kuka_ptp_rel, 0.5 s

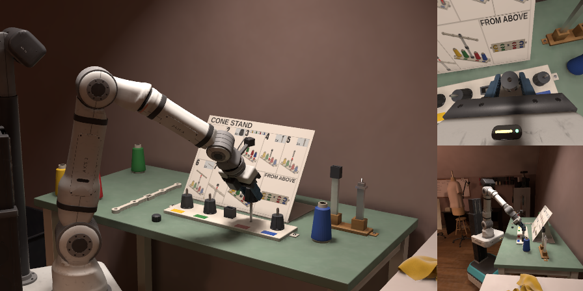R joints 8 4 120 45 28 -66, 581 5 99, 59 26 -77, 40 -92 0, 39. Torso joints 297. Base. Camera -238 -1540 655, 41 89 -23, 91 -42 1

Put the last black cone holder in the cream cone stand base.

PTP_REL {A1 -0.04, A2 2.18, A3 2.27, A4 6.58, A5 -2.97, A6 -7.34}
GRIP(29.3)
